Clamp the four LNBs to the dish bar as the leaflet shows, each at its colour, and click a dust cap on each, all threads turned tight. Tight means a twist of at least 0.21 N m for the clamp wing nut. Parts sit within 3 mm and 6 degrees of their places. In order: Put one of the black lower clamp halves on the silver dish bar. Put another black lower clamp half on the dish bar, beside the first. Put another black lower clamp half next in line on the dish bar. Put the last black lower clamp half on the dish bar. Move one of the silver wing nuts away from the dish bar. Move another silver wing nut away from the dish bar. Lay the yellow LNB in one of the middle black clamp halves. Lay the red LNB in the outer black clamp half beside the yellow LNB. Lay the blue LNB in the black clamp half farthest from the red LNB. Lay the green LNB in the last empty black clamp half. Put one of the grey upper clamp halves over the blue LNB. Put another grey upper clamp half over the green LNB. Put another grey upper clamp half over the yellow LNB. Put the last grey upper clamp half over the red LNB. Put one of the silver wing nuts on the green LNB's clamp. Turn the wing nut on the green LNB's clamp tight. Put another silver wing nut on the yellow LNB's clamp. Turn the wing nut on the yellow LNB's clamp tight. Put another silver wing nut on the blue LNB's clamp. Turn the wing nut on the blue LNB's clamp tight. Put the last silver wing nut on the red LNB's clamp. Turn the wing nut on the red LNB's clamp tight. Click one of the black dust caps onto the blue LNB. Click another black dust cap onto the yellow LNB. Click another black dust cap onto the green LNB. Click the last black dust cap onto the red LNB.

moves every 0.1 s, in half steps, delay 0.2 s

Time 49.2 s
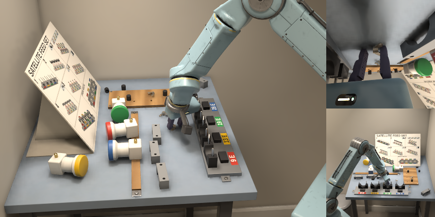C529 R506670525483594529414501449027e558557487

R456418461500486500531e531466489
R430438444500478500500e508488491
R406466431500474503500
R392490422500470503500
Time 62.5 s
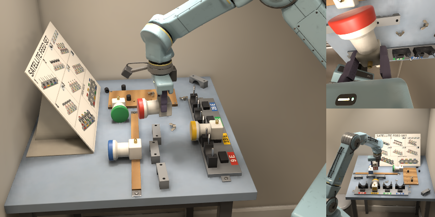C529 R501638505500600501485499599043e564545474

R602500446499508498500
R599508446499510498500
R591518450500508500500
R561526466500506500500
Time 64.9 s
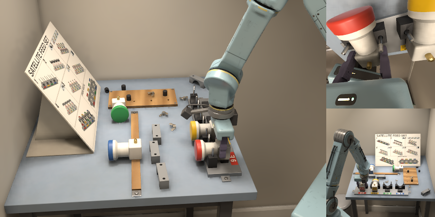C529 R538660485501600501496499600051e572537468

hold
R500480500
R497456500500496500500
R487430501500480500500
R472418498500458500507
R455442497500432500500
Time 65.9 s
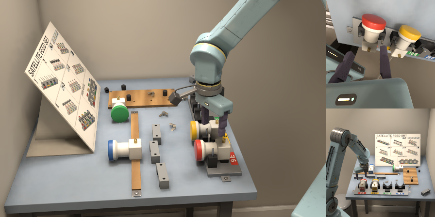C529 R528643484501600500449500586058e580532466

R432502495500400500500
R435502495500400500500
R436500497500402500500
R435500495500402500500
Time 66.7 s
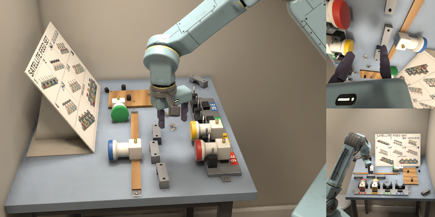C529 R499643482501600501412501452058e566546480

R438508496500406500500
R444530496500414503500
R451554495500424503500
R469558498500452500500
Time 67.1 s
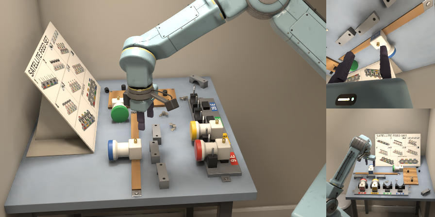C529 R483644481501600501475501403058e557557485

R489546499500482500500
R500526500
hold
hold
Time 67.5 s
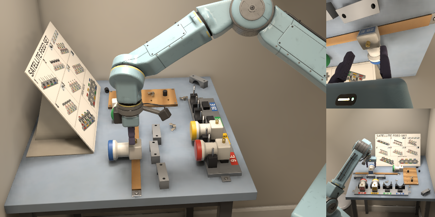C529 R478655481501600501505501400058e550567487

hold
R500522500
R500542500
R500544500
R500530503e494520511
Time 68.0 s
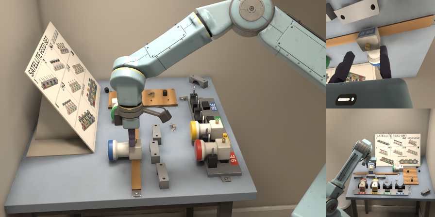C529 R478657481501600501505501400058e549568487

R500516503
R500504503
hold
R500500500500500500475
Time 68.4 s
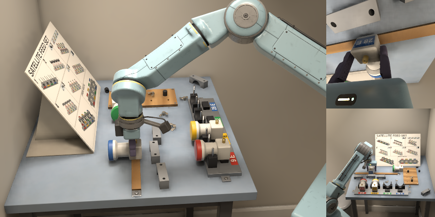C529 R478665481501600501505501400058e548573489

hold
hold
hold
hold
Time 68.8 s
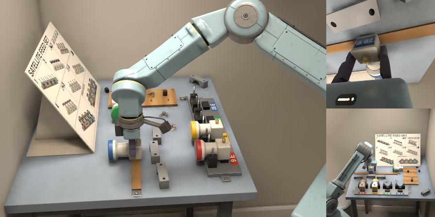C529 R478665481501600501505501400047e548573489

hold
hold
hold
R500478500
R503452503
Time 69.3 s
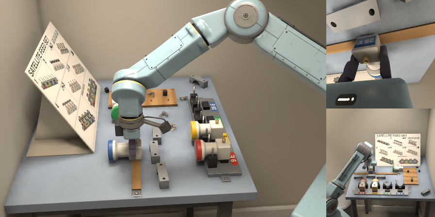C529 R478665481501600501505501400043e548573489

R510418512
R521398524
R541400547
R559426568
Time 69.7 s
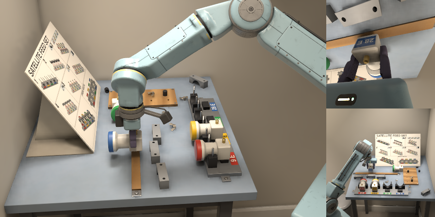C529 R479655482501600501505501400043e551567488

R573460587e572460543
R580486592
R584498599
R584500597
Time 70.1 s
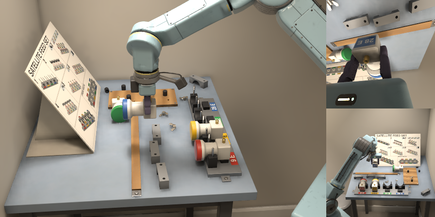C529 R491639496501600501505501400043e565555493

R584500597
R584500597e569490540
R583500595501498502500
R582502598
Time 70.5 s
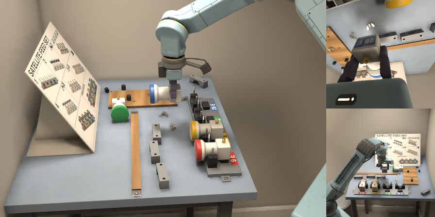C529 R510638518501600500505500400043e580550502

R580508592
R573518585
R550528557
R522532526
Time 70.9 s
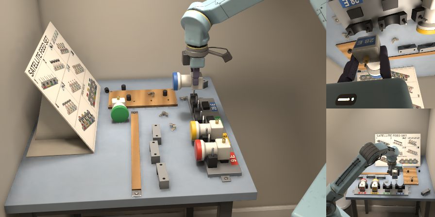C529 R528639539500600500506500400043e594550510

R507522508500500500500
hold
hold
hold
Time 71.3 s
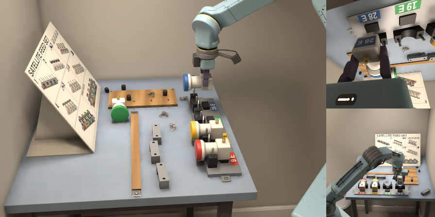C529 R535645547501600500506500400043e598553515

R499522498
R500546500
R498560501e493532525
R500558500
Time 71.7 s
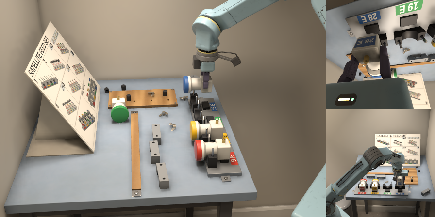C529 R535649547500600500506500400043e597553515

R500544500
R499528498
R500514500
hold
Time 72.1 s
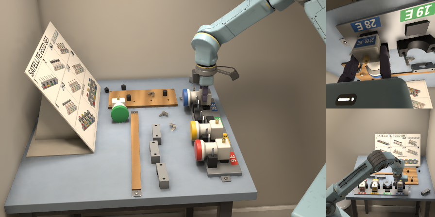C529 R535660547500600500506500400043e595560520

hold
R502502499500500500510
R500502497500500500508
hold
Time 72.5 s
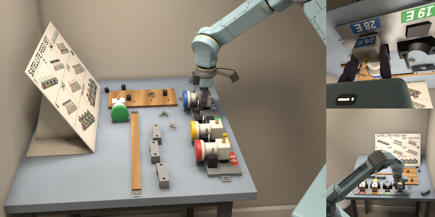C529 R535661547500600500506500400043e594561520

hold
hold
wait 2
R500480500
R497458500501498502500
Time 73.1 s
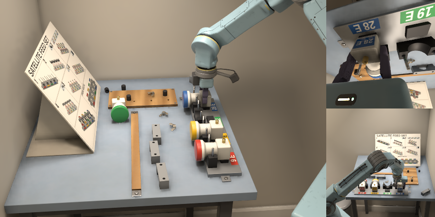C529 R535661546500600500506500400051e594560520

R484434500504488502500
R464420502507472499507
R428436502514446498500
R396470503520426496500
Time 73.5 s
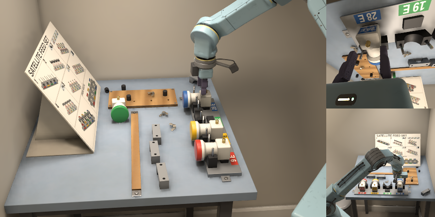C529 R532650547500600502512502401051e596556517

R379492504525414492500
R381498506528414489500
R379498504527414485500e411556482
R376502504528414481500
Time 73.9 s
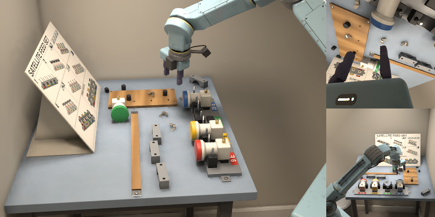C529 R510643547499598517564514425058e583559513

R381506506528416478500
R382512504529418475500
R402542506524434476500
R430564508518454481500
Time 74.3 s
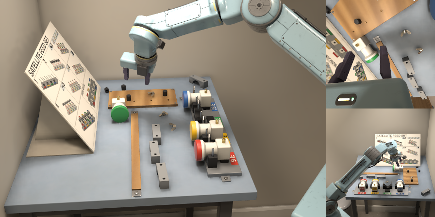C529 R483643549497593536598510483058e562572507

R460562511509474489500
R485544513
R499524511503498500500
hold
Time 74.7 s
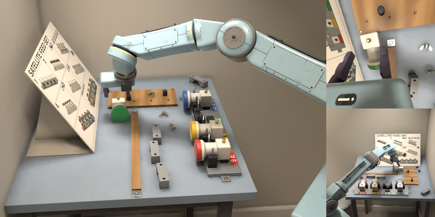C529 R470654550496590544599498513058e547590501

hold
hold
hold
hold
R500504494
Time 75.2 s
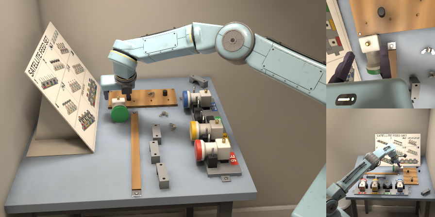C529 R470656551495589545599498513058e547592501

R499510493
R500522503
R498532513
R496530514
R495524510
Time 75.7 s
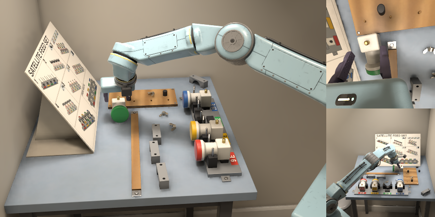C529 R470658550495589545599499513058e546593501

R497512505
hold
hold
R500500500500500500475
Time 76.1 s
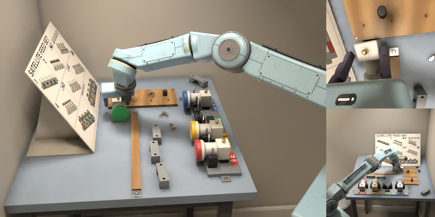C529 R469664553496589545599498513058e545599502

hold
hold
hold
hold
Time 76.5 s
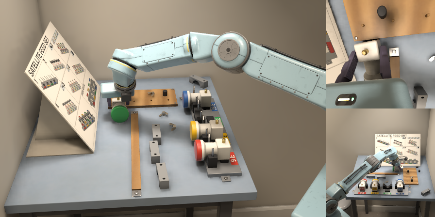C529 R469664553495589545599498513044e545599502

hold
hold
hold
R500478500
R502452499498502501500
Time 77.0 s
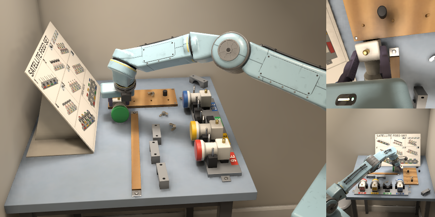C529 R469664553495589545599498513043e545599502

R509416495497506503500
R523394490496514501500e520434499
R551396477490534501500
R582420463486556502500
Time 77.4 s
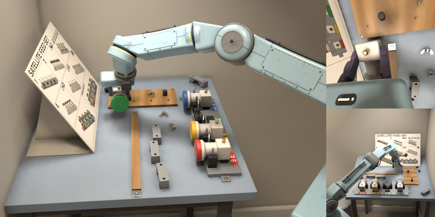C529 R470651552496590544600499510043e546592501

R605456454484574500500
R621484448486586496500
R627500445491588492500e556432504
R629500441496590490500e557438501
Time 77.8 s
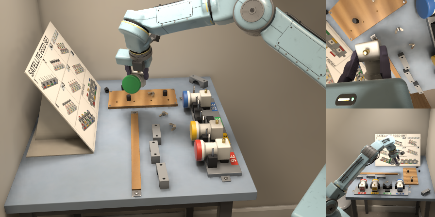C529 R489637544512594533594500465043e556573501

R627500442502590487500
R624500445507588483500
R624506445510584478500
R610514450513574478500
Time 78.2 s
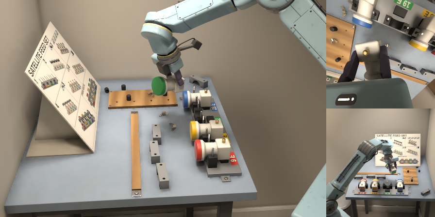C529 R517637532536592516551495414043e568558501

R567528468510548484500
R532534485505522490500
R512526495502508496500
hold
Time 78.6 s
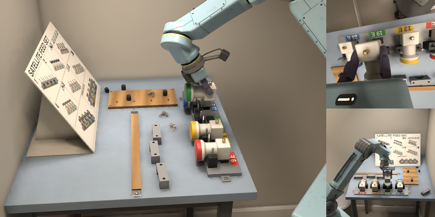C529 R537641523552585503508499400043e574551498

R500500500
hold
hold
hold
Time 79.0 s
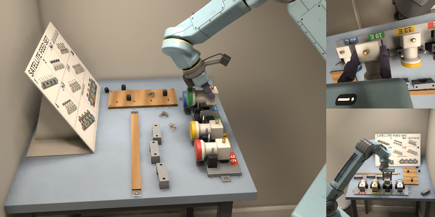C529 R537643523553585502506499400043e574552499

R500522500e496514514
R500546500502500499500
R500560500
R500558500
R500544500
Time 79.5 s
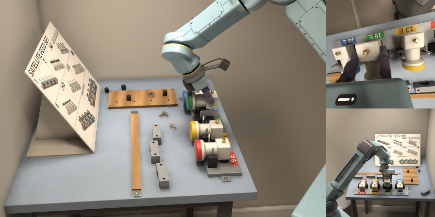C529 R537648523553585503506499400043e572555501

R500528500
R500512500
R500504500
hold
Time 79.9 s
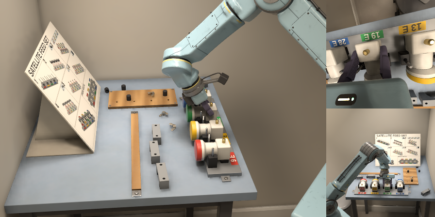C529 R537658523553585503506500400043e569561504

hold
R500502497499500498510
R500502497499500498508
R500502497500500500500
hold
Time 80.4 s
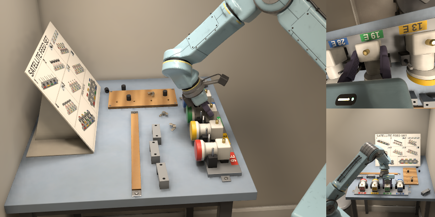C529 R537658522553584503506500400044e569561504

hold
hold
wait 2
R500478500
R500456506501502502500
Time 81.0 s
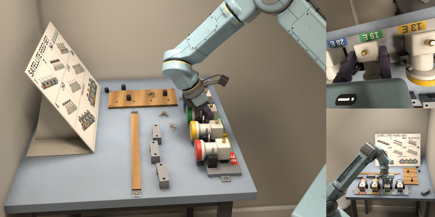C529 R537659522553584503506500400051e569561504

R501442528507510508500
R501440560509520513484
R502460594513530521500e542492527
R503486616518540527500e541512544
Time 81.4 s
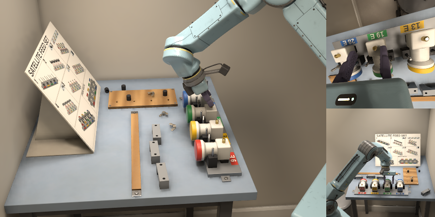C529 R537649526550586503500503400051e572556502

R503502625516544528500e535524549
R503502625515544529500e530530550
R503502625514546528500e528538550
R504504626512548529500
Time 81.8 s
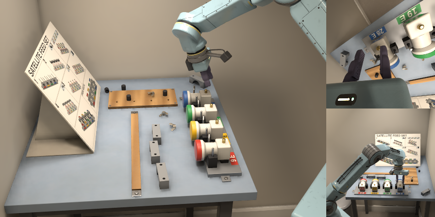C529 R538645548535594501473511404035e581558510

R501510623508546530500
R501518623505546527500
R501548602504538523500
R499574572502528517500
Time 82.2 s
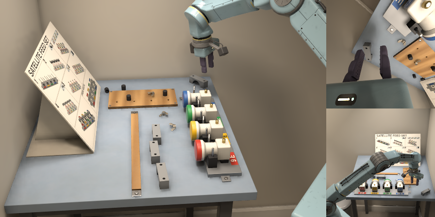C529 R538647579512599500436508423035e586568522

R500570540499516511500
R498550513
R497526500501502502500
hold
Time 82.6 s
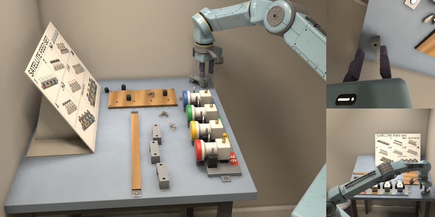C529 R539660593502600500423501436035e586585531

hold
hold
R500512500
R501524502
